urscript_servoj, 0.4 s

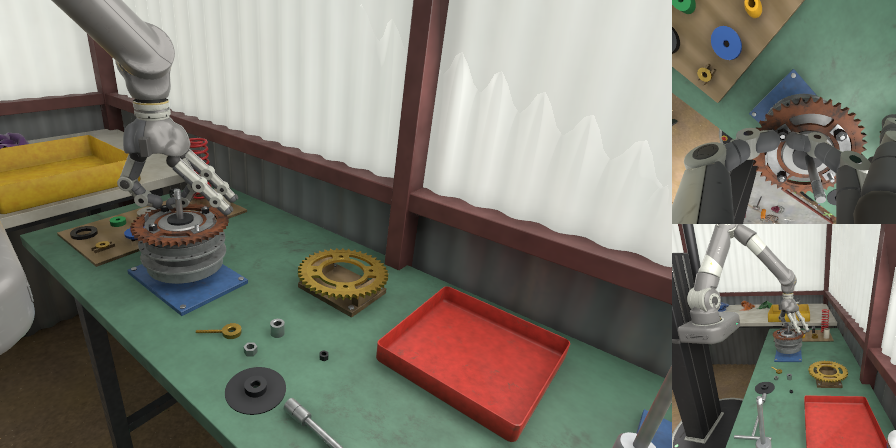R joints -77 27 -52 124 18 50 30, 427 223 883, 0 0 -100, 77 -64 0, 7, tips 0 -17 158, 30 123 158, 0 13 160, -30 124 158. Torso joints 704. Base. Camera 140 -581 1243, 61 66 -44, 75 -66 5
servoj([-1.3371, 0.4665, -0.9074, 2.1708, 0.3209, 0.8671, 0.5260])
rq_move(244)
set_thumb([0.000, -0.017, 0.158])
set_index([0.030, 0.123, 0.158])
set_middle([0.000, 0.013, 0.160])
set_ring([-0.030, 0.124, 0.158])
set_torso([0.704])
set_base([0.000, 0.000, 0.0000])

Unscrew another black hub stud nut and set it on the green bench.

servoj([-1.1488, 0.3916, -0.6783, 2.1662, 0.1713, 0.8123, -0.1922])
rq_move(255)
set_thumb([0.000, -0.012, 0.155])
set_index([0.030, 0.113, 0.166])
set_middle([0.000, 0.006, 0.156])
set_ring([-0.030, 0.116, 0.164])
set_base([0.000, 0.000, 0.0002])
